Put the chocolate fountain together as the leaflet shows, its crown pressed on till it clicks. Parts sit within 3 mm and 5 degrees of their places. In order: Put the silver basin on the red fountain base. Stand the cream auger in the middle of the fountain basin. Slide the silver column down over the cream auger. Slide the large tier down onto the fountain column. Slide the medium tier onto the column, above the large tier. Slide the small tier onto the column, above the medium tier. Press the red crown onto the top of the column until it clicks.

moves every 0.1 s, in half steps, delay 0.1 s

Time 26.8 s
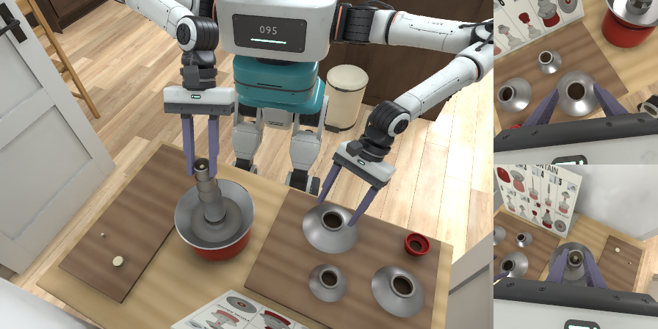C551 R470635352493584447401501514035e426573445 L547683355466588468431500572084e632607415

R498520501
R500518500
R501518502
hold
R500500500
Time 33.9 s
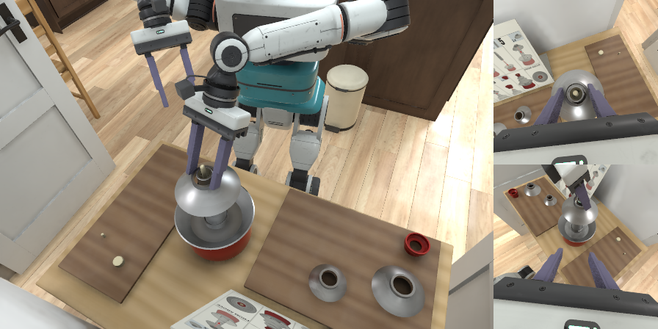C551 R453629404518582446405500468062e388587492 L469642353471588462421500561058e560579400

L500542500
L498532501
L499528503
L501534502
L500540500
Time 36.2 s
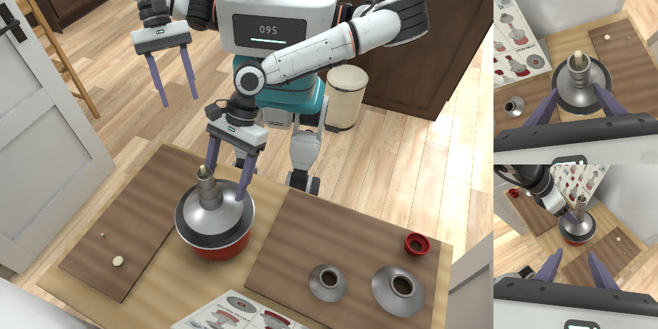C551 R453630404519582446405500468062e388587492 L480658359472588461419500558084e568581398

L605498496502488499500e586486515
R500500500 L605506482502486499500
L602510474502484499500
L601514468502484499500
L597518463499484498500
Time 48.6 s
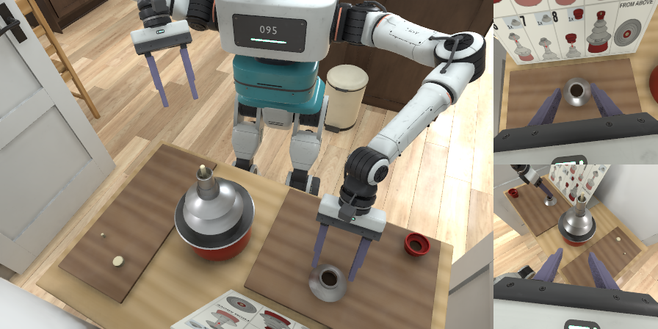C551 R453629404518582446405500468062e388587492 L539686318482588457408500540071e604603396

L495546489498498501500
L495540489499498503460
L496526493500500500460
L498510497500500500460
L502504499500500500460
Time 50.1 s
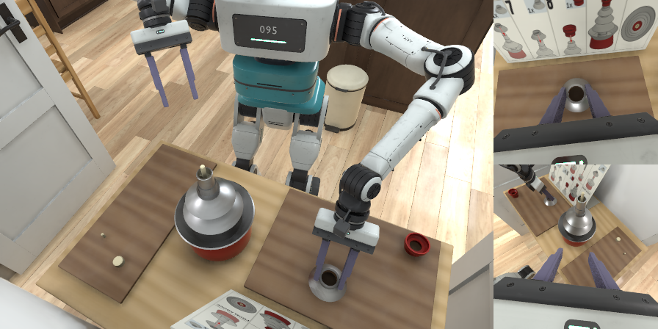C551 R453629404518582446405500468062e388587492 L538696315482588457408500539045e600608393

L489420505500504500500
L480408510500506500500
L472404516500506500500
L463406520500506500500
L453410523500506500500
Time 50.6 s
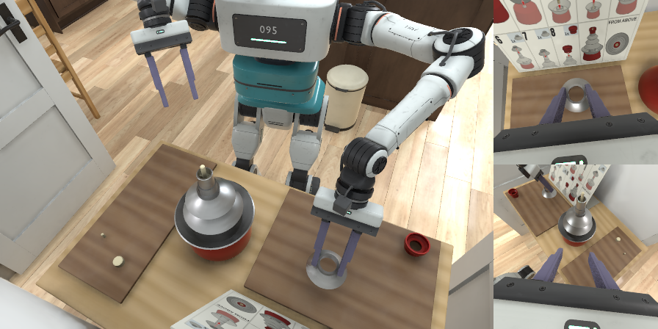C551 R453629404518582446405500468062e388587492 L534675318480588457409500542045e602599396

L450416526500508500500e478458507
L448420529500508500500
L443422530500508500500
L438424533500508500500
L436428534500508500500
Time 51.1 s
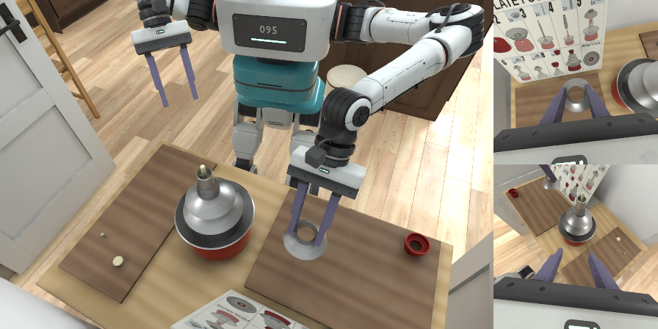C551 R453629404518582446405500468062e388587492 L520651325477588458413500549045e596588398

L433432536500510500500
L430434536500510500500
L429438537500508500500e447468511
L425442539500508500500e444468513
L424446540500506500500e443474511
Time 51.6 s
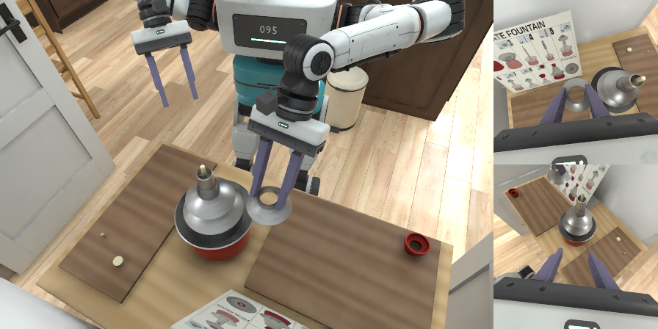C551 R453630404518582446405500468062e388587492 L501632335474588461417500556045e583579399

L422452541501506502500e438478512
L419460544499506503500
L420472545498506501500
L428492540
L441512531500502500500
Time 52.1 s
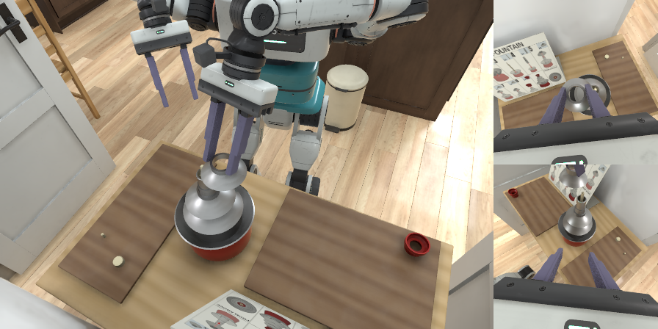C551 R453630404518582446405500468062e388587492 L479620347471588462421500561045e566574403

L460532519
L476548511
L490552507
L498544501
L502524499
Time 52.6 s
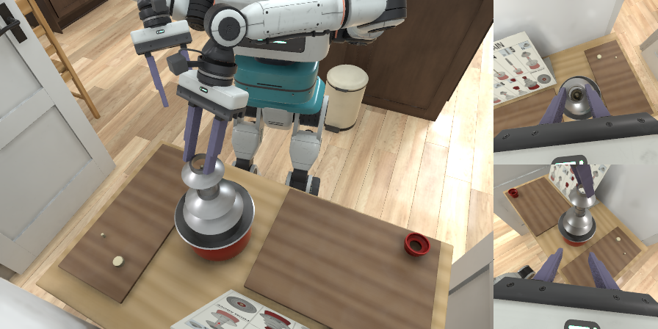C551 R453629404518582446405500468062e388587492 L469629353471588462421500562045e559576402

L500508500
hold
hold
L503506501
L503514501
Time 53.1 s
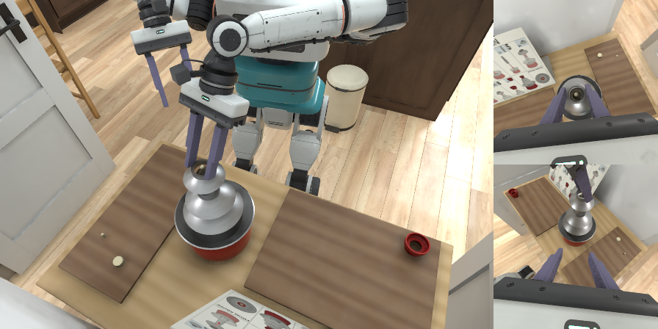C551 R453629404518582446405500468062e388587492 L469633353471588463421500562045e560577402

L502520499e502500499
L500524500
L498530501
L500534500
L500528500
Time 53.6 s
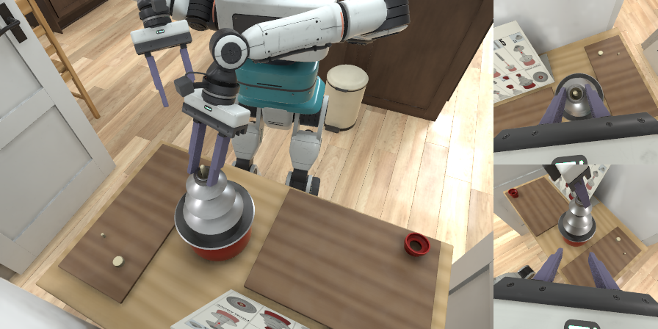C551 R453629404518582446405500468062e388587492 L469640353471588462421500562045e560578401

L500520500
hold
hold
L500500500
hold
L500500500500500500527
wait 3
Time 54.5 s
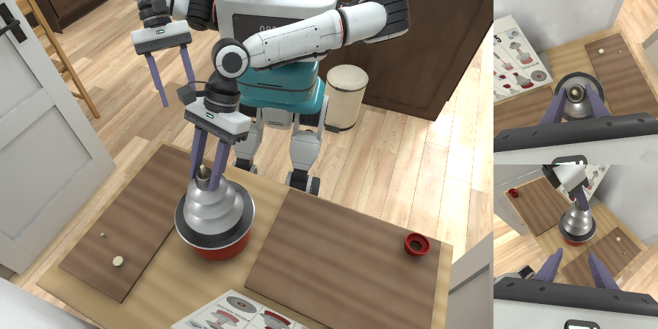C551 R453629404518582446405500468062e388587492 L469643353471588463421500562045e560580400

hold
hold
hold
hold
L521490517500498500500
L543482534502496499500
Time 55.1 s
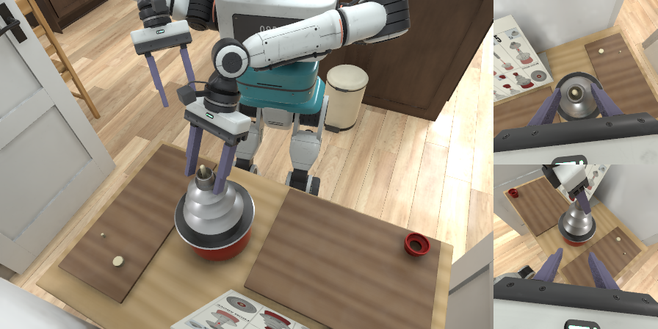C551 R453630404518582446405500468062e388587492 L469643353471588463421500561072e560580400

L569480541502494499500
L588488540502492499510e583470518
L602500529503490498500e590478518
L606510517504488499500e591492515
L606520505504486499500e588504514
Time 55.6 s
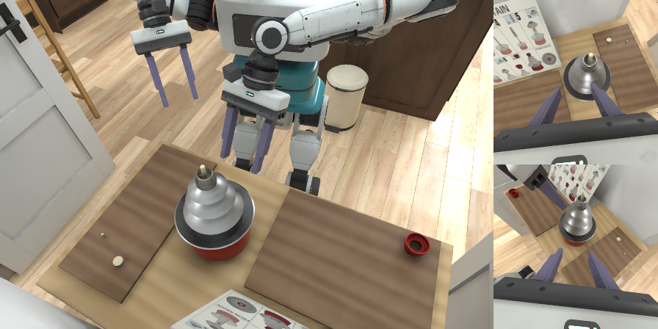C551 R453629404519582446405500468062e388587492 L492640363474589461417500555073e580572404

L606524498503486498500e584512515
L605528493505486497500e579516515
L605532489505484497500
L603534486503484498500
L601536482503484498500
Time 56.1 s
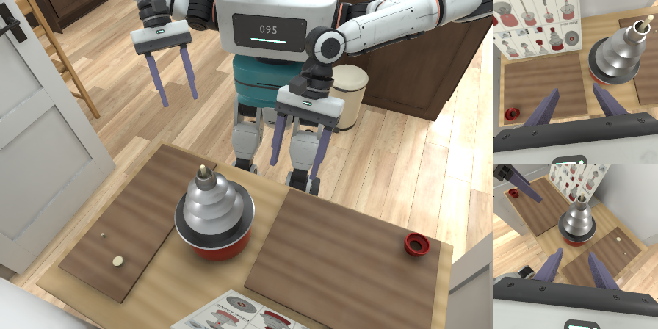C551 R453629404519582446405500468062e388587492 L521647361480590461410499543082e604576408

L600538481503484498500e566532524
L598540479503486498500e565544522
L596540476502486496500e561558517
L597544473502484496500e556564516
L595544474503484498500e552562521
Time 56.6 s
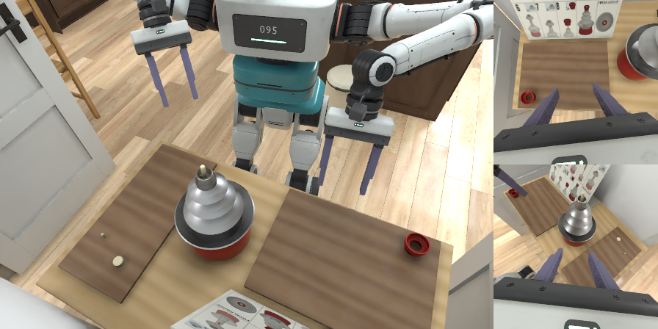C551 R453630404519582446405500468062e388587492 L549658355487591461405499530082e623589414

L594544472503486498500
L593544470503488498500
L590546470502488499500e534550526
L589550468501488497500
L591550467501490497500
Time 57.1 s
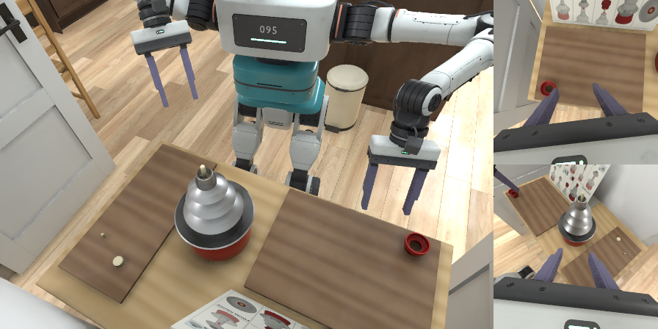C551 R453630404519582446405500468062e388587492 L575671347493592463402499518082e636604421

L586552468502492499500
L579554468
L561548472499498498500
L542538480
L521520489
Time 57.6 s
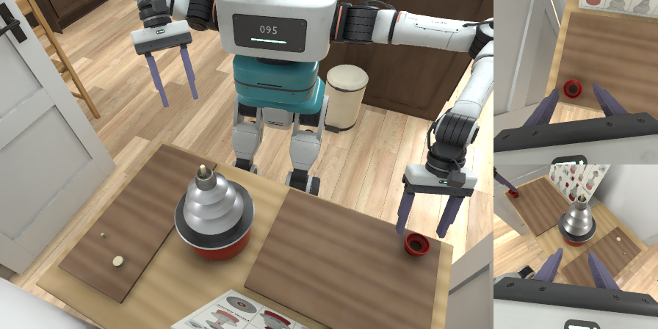C551 R453629404518582446405500468062e388587492 L596685339495593463401500513082e640612426

hold
hold
hold
hold
L498524497
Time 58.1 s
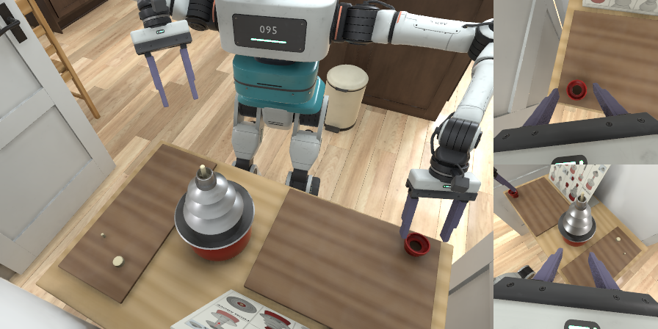C551 R453629404518582446405500468062e388587492 L597687338496593463401500513082e640612426

L497548492
L497554492
L497546492501500502460
L499530496498500501460
L501514497498500501460
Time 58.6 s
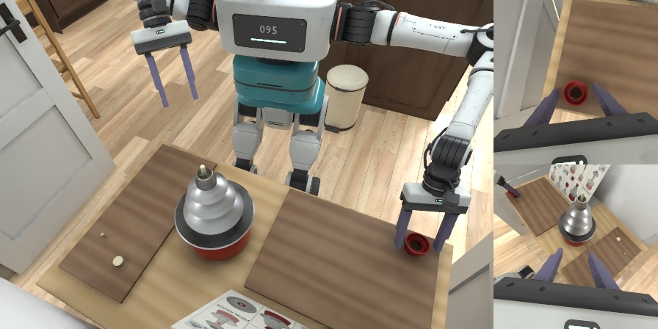C551 R453629404518582446405500468062e388587492 L597698336495593463401500513082e638614422

hold
L500500500500500500460
L500500500500500500490
L500500500500500500490
L500500500500500500490
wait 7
L489476502
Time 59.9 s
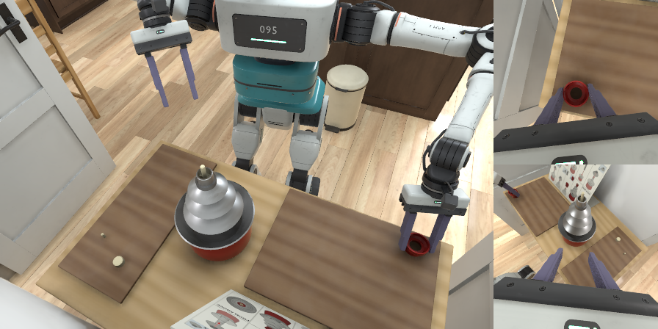C551 R453629404518582446405500468062e388587492 L597699336495593463401500513057e638614422

L473452503500502500500
L449440507502504499500
L427440509502508499500
L416438510500510500500
L412440512500510500500
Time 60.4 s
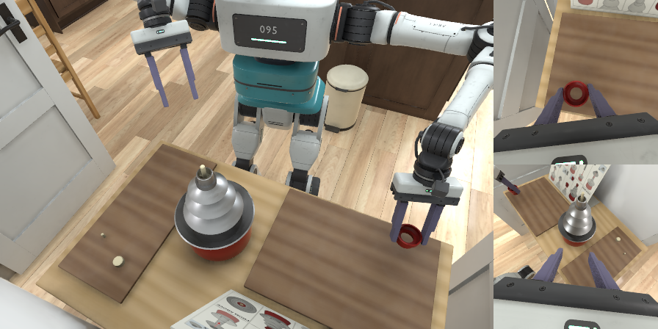C551 R453629404518582446405500468062e388587492 L586687337494593463401500516057e636611420

L412442512500512500500
L412444512501512502500e467464471
L412446512501512502500
L411446513500514500500
L411446513500516500500
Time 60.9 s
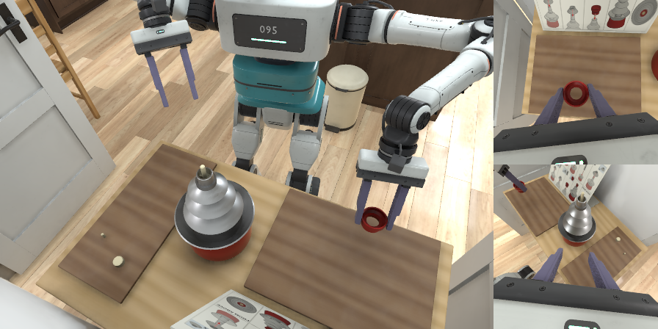C551 R453629404518582446405500468062e388587492 L562671341490593464404500527057e627602411

L411446510500516500500
L411446510501514502500e444464472
L409446511501514502500e441462476
L409446511498514501500e441466479
L411448513498514501500e439470480
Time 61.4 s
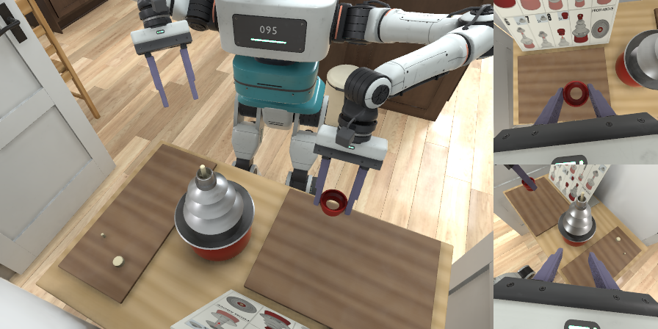C551 R453630404518582446405500468062e388587492 L536656344485593466408500540057e612593403

L411448513500514500500e436472482
L409450511500514500500e431472485
L408450512500514500500e429474489
L408448512499514503500e425476491
L409450511498512501500
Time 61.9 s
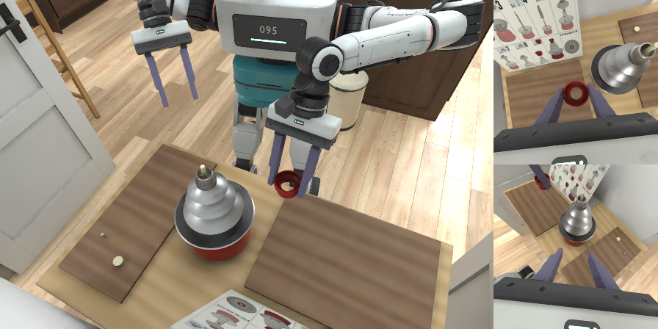C551 R453630404518582446405500468062e388587492 L511641347481593469415500552057e593584399

L409450511498510501500
L408452512500510500500
L408454512500508500500
L408458512498504501500
L411464510498502501500
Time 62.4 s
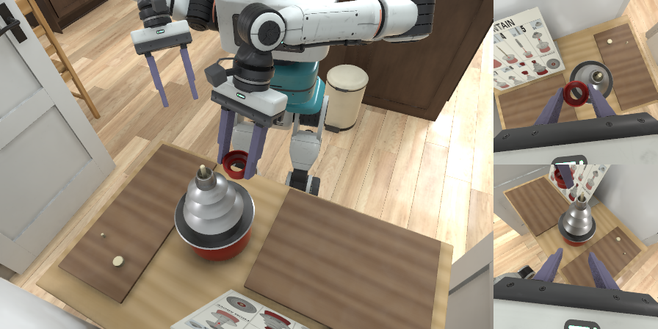C551 R453629404518582446405500468062e388587492 L485628351478593471420500561057e568580399

L433490508498502501500
L456518505
L478536500
L494542499
L502526499
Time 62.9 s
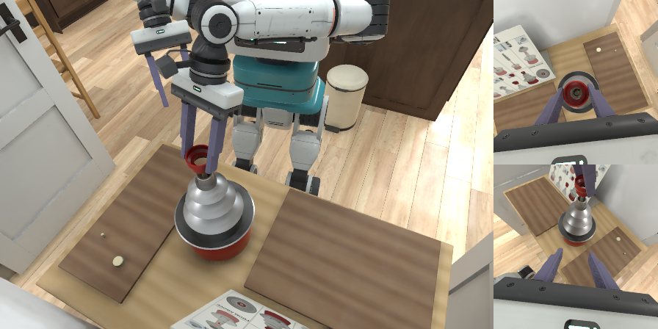C551 R453629404518582446405500468062e388587492 L469628353477593471421500562057e552581401

hold
hold
L500500500
L500502500
L500510500
L503518501e508500497
